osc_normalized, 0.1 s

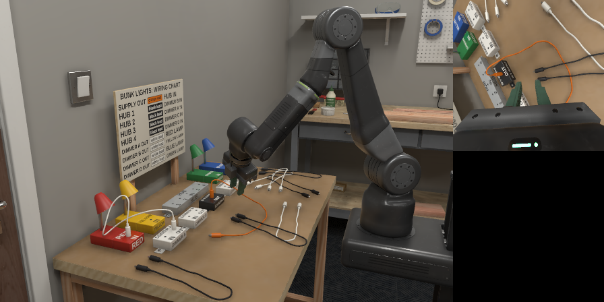R 503 84 118, 24 -40 -88, -82 41 -41, 27. Base. Camera 81 1183 567, 37 -89 -27, -92 -38 -1

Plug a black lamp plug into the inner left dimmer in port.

[-0.032, 0.017, -0.014, -0.079, 0.040, 0.146, 0.50, 0.000, 0.000, 0.000]
